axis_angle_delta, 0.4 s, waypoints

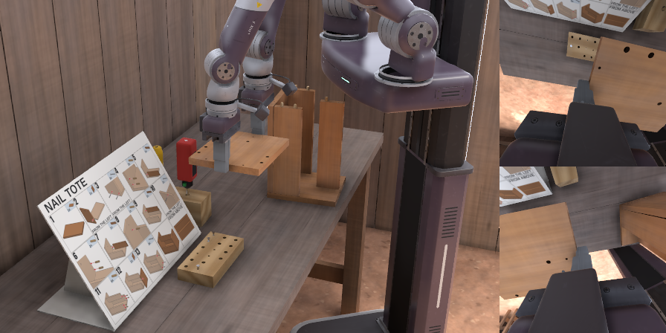R 364 46 1027, -2 -2 -100, -58 -81 3, 0. L 490 217 1030, 2 2 -100, -58 -81 -3, 0. Base. Camera 757 1557 1663, -22 -88 -42, -97 24 0

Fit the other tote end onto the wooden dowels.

right position: 0.7 0.8 0.4; rotation: 0.83 -0.55 0.10 1.9; gripper: 0.0
left position: -0.6 -0.5 -0.1; rotation: -0.66 0.74 0.13 1.5
base: -1.7 0.5 -0.1
